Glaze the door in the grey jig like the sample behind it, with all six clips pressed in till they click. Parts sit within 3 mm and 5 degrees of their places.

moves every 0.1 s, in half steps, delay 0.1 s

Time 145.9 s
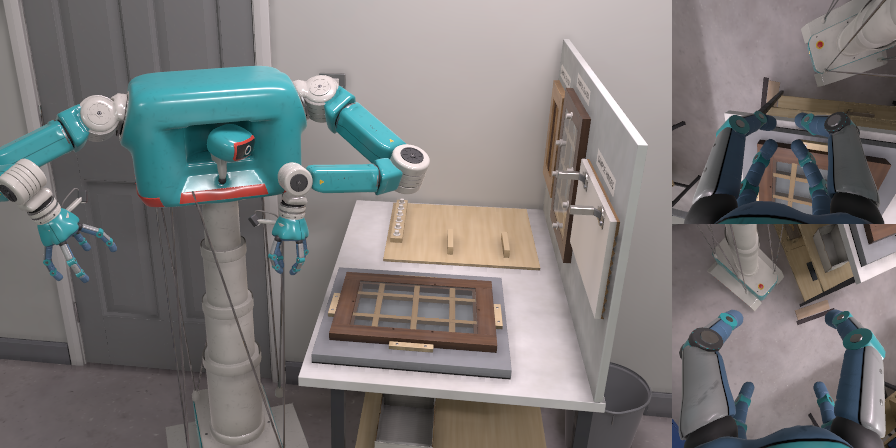C524 R373669591539590518526508404112t500437623i563500623m500562623r437500623e302638631 L476693633489598483436506576033t500526622i521500622m500479622r479500622e548646672

L598498550502492491500e564462579
L598496550502494491500
L598496550502494491500
L597498551502494491500
L597498551502496493500
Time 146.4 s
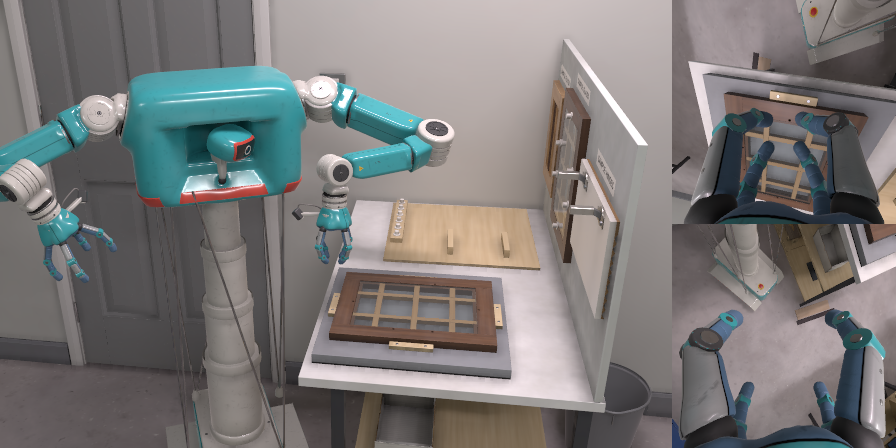C524 R373669591539590518526508404112t500437623i563500623m500562623r437500623e302638631 L506693647499599484431511572037t500526623i525500623m500475623r475500623e567633700

L595498553502496493500
L596498557504496493500
L591496560504496493500
L588496565505496495500
L583498573505496495500
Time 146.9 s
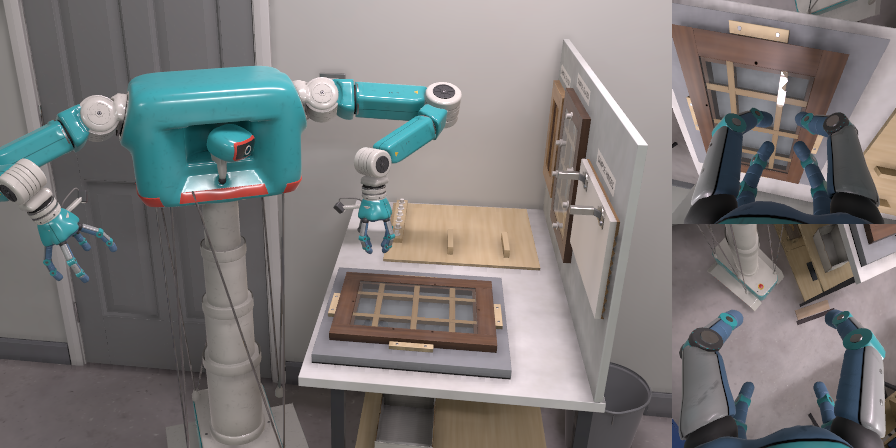C524 R373669591539590518526508404112t500437623i563500623m500562623r437500623e302638631 L530693660505599486429513569038t500526623i525500623m500475623r475500623e572618720

L580498577507496494500
L573496583507496496500
L566496587505496497500
L557496593506496499500
L550498597506496499500
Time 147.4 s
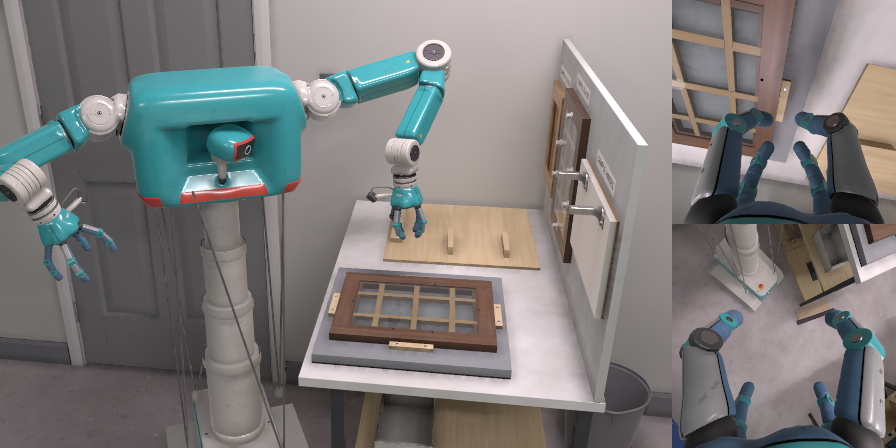C524 R373669591539590518526508404112t500437623i563500623m500562623r437500623e302638631 L553693684510599492427513567038t500526623i525500623m500475623r475500623e564590741

L543498603506496499500
L534496607506496501500e460442524
L524496607507496502500
L514496608507496502500
L502496611505494503500
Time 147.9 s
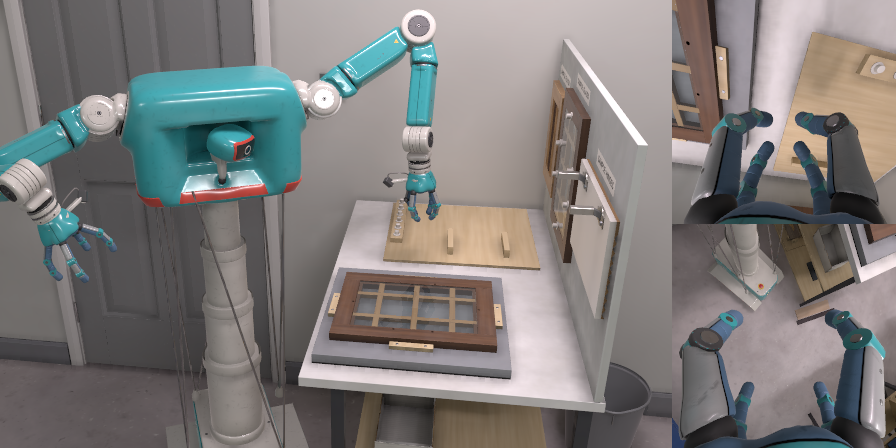C524 R373669592539590518526508404112t500437623i563500623m500562623r437500623e302638631 L563694712510599498425509565038t500526623i525500623m500475623r475500623e554574746

L489496610503494505500
L474500607503494505500
L462504600501492506500
L449518588500490508500
L444534575498490509500
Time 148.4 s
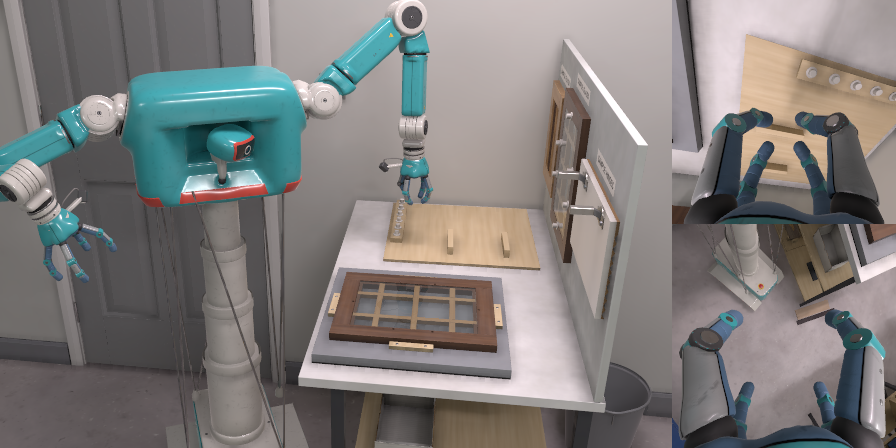C524 R373669591539590518526508404112t500437623i563500623m500562623r437500623e302638631 L558695741506600501420504560038t500526623i525500623m500475623r475500623e548570752

L452554551499492506500e510556551
L464570529499494506500e529574534
L479568515501496504500e538572512
L491550506500498500500e543554481
L499536502500498498500e547542456
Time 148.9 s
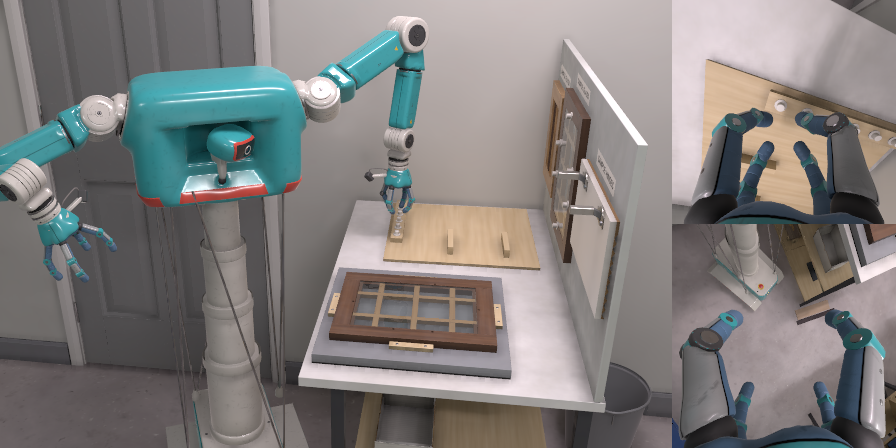C524 R373669592539590518526508404112t500437623i563500623m500562623r437500623e302638631 L548711751500600500417500556038t500526623i525500623m500475623r475500623e555586758

L498526500498498500500e539532458
L498518499498498500500e524524474
L498508499e513514485
L500502500e508506490
hold
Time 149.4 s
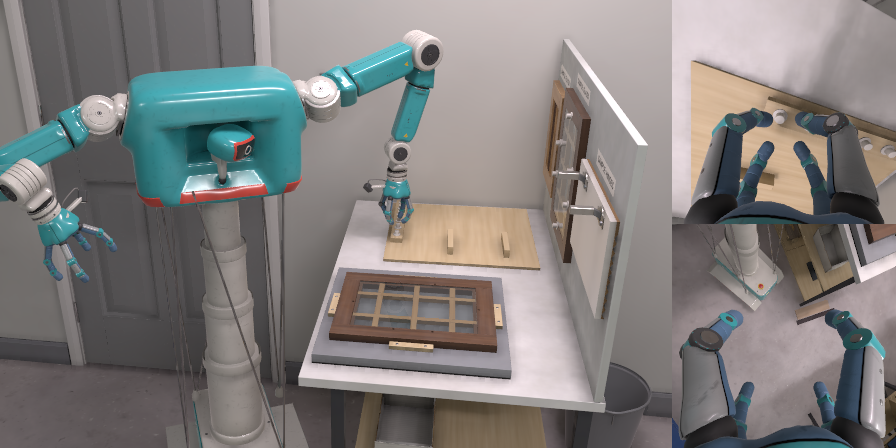C524 R373669592539590518526508404112t500437623i563500623m500562623r437500623e302638631 L547717751500600500416500555038t500526623i525500623m500475623r475500623e561592751

hold
hold
L500502500t500499500
L503522495499500502500t500494500i496500501m500504501r504500501
L508542490
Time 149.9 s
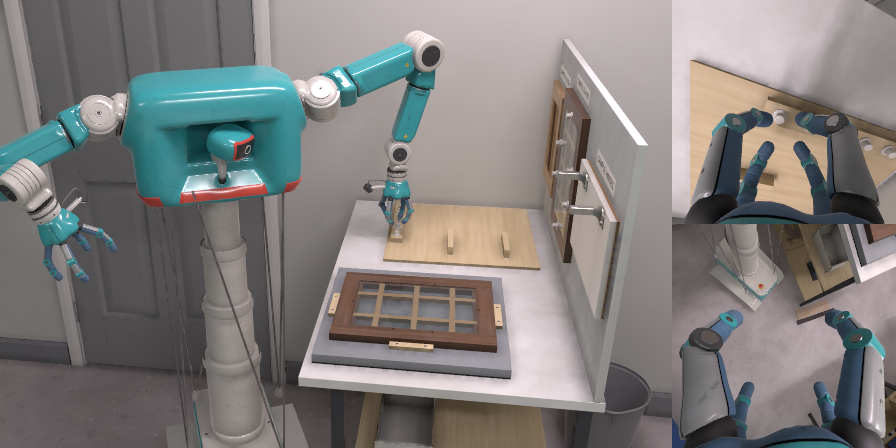C524 R372669592539590518526508404112t500437623i563500623m500562623r437500623e302638631 L548718751500600500416500555037t500525623i525500623m500475623r475500623e563594749

L506542492t500494500i495500500m500505500r504500500
L501530498t500494500i494500500m500506500r506500500
L499514502t500494500i494500500m500506500r506500500
Lt500494500i494500500m500506500
Lt500494500i494500500m500506500r506500500
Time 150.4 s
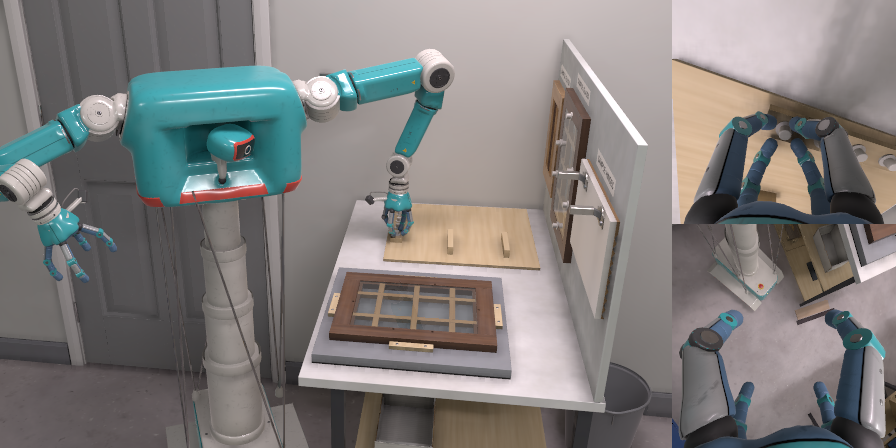C524 R373669592539590518526508404112t500437623i563500623m500562623r437500623e302638631 L548726750499600500416499555020t500515623i518500624m500482624r482500624e568603741

Lt500494500i494500500m500506500r506500500
L500498500t500494500i494500500m500506500r506500500
Lt500500499i493500499m500507499r506500499
Li497500499m500502499r507500499
Lt500492496i491500495m500510495r508500496
